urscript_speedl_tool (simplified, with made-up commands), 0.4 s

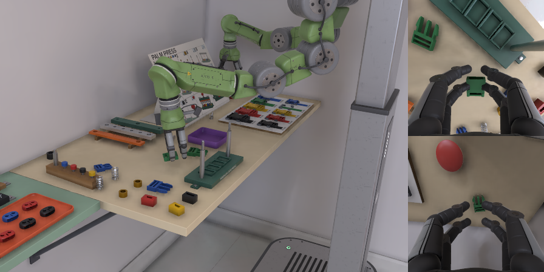R 141 586 2225, 5 99 15, -95 0 32, 21, tips 18 -19 146, 18 18 147, -18 18 146, -18 -18 146. L -58 597 1353, 15 99 3, 20 0 -98, 15, tips 18 16 147, 18 -16 147, -18 -17 147, -18 17 147. Base. Camera 657, 1 37 93, 100 -4 0

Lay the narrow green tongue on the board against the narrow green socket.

right: speedl(in_tool([-0.089, 0.022, 0.032, -0.02, 0.00, -0.21]), a=5)
right: rq_move(170)
right: set_thumb([0.000, -0.024, -0.001])
right: set_index([0.000, 0.026, -0.001])
right: set_middle([0.000, 0.024, 0.000])
right: set_ring([0.000, -0.026, 0.000])
left: speedl(in_tool([0.000, 0.000, 0.000, 0.00, 0.00, 0.00]), a=5)
left: rq_move(223)
left: set_thumb([0.000, 0.000, 0.000])
left: set_index([0.000, 0.000, 0.000])
left: set_middle([0.000, 0.000, 0.000])
left: set_ring([0.000, 0.000, 0.000])
set_base([0.000, 0.000, 0.000])
